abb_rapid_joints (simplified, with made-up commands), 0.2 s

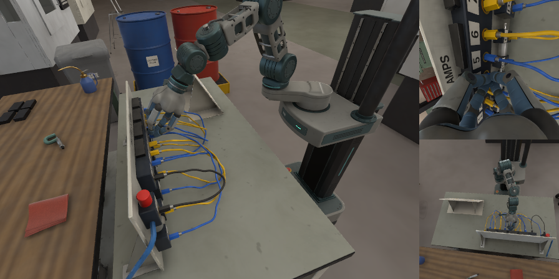R joints 30 -54 24 92 14 29 -125, 741 70 224, 59 3 -80, -60 68 -42, 1, tips 0 -7 157, 14 0 160, 0 13 160, -9 0 158. Torso joints 588. Base. Camera 693 653 632, -18 -74 -65, -96 28 -6
MoveAbsJ [30.2,-53.9,23.8,92.0,14.2,28.8,-124.9], v10, fine, tool0;
g_MoveTo 1.4;
Set_thumb [0.0,-7.1,156.7];
Set_index [14.4,0.0,160.3];
Set_middle [0.0,13.4,160.5];
Set_ring [-9.0,0.0,158.1];
Set_torso [587.7];
Set_base [0.0,0.0,0.0];

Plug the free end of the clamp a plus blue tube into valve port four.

MoveAbsJ [29.6,-52.5,25.3,90.0,13.9,29.0,-125.3], v40, fine, tool0;
g_MoveTo 0.0;
Set_thumb [0.0,17.6,138.7];
Set_index [-30.1,0.0,125.5];
Set_middle [0.0,-31.2,124.7];
Set_ring [29.3,0.0,126.4];
